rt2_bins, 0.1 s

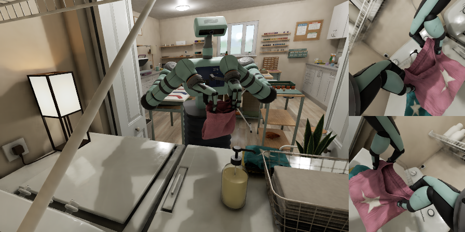R 542 -110 253, 15 14 -98, 80 56 20, 1, tips 15 26 105, 18 40 105, 4 38 105. L 510 -13 252, 20 -4 -98, -98 -3 -20, 1, tips 12 -27 105, 18 -41 105, 5 -41 105. Base. Camera 1146 -279 470, -94 4 -35, 6 100 -6

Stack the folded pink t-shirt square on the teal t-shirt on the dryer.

0 128 128 128 128 128 128 255 128 128 128 128 128 128 128 128 128 128 128 128 128 128 128 255 128 128 128 128 128 128 128 128 128 126 128 133
